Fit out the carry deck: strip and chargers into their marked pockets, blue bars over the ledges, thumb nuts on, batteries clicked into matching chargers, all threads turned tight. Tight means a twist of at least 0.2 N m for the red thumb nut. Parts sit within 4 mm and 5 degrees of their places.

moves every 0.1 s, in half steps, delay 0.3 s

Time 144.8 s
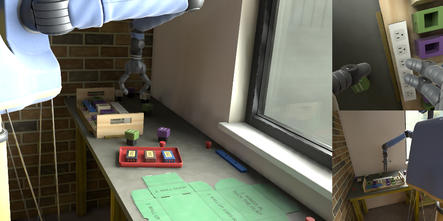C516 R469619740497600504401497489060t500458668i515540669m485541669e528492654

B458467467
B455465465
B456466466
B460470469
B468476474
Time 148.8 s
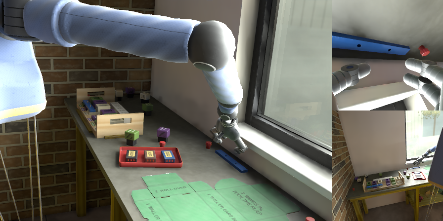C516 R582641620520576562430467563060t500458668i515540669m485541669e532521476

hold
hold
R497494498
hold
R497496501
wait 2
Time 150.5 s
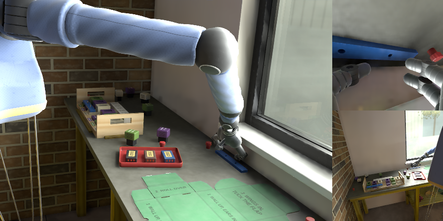C516 R586654631520575563430466563060t500458668i515540669m485541669e537526491

hold
Rt500498501
R493502500
R480500495
R465502488
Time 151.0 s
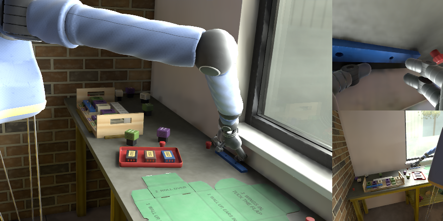C516 R586655632521575563430467563059t500459667i515540669m485541669e537527493

R457502483t500498501
R453502481
R454502479
R455502482t500498501
R455502482e493502481
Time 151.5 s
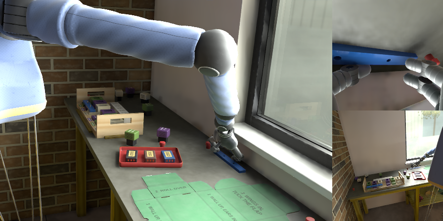C516 R580655630521575563430467563059t500459667i515540669m485541669e536527489

R456498480e492498479
R462484470t500498501e487492467
R472466462e483486455
R481458465t500499500
R486464473t500500499
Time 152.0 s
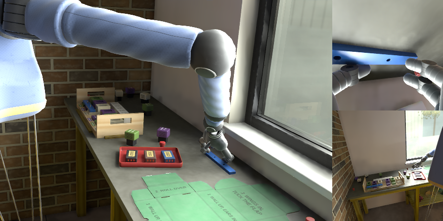C516 R570655625521575563430467563060t500458668i515540669m485541669e534526483

R492478486t500501499
R498492496
Rt500501500
hold
hold
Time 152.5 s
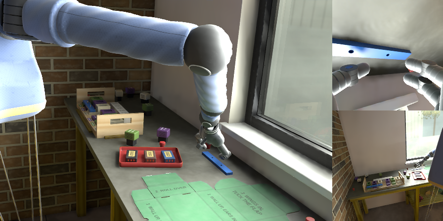C516 R565647617521575563430466563061t500457668i515540669m485541669e530523472

hold
R497494498
hold
hold
hold
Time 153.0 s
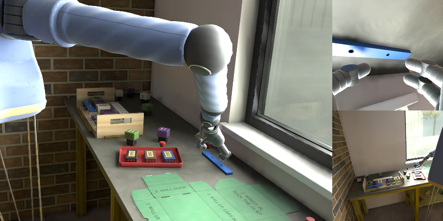C516 R565648617520575563430466563060t500458668i515540669m485541669e530523472

R498490499498496499500t500505495i500495493m500495493
R499484497493492496500t500510491
R501486494486486492500i500495493m500495493
R502492492482480491500t500500496i500496496m500496496
R505498491477478491500t500497499i500496498m500496498
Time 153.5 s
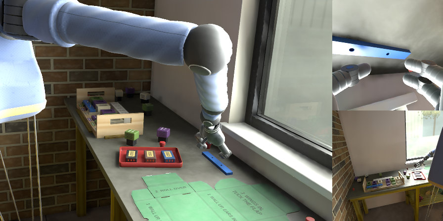C516 R565646617519576562429467562054t500461665i515537665m485538666e529523472

R505500491476476490500t500497500m500496499
R504500493477474491500t500501500i500498500
R502500492477474491500t500503500
R505498491479474492500t500504500i500499500e517480541
R505500491478472494500t500502500i500497499m500497499e516480540
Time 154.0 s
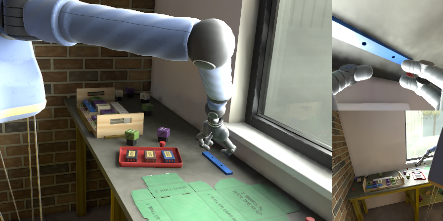C516 R567646614515585551415485550046t500464659i515532660m485532660e532520476

R505500491478472494500t500502500i500499500m500500499e517486545
R503502490478474494500m500501500
R502500492480472495500m500501501
R505500491479472496500
R504500493479472496500i500501500
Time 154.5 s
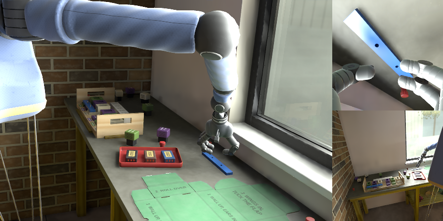C516 R569647612509592537404499528040t500468659i515530660m485530660e535515486

R502502492480472498500
R502502492479470499500
R505500491479470499500
R504500493481472500500
R505500491481472500500e510504553
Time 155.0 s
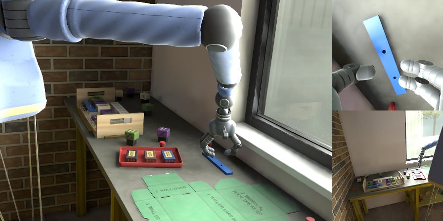C516 R570649609504598521400504500040t500468659i515530660m485531661e539512497

R502502492482472503500e509510550
R502502492485474502500e507500554
R501500494487480502500e506496544
R499496497490486501500
hold
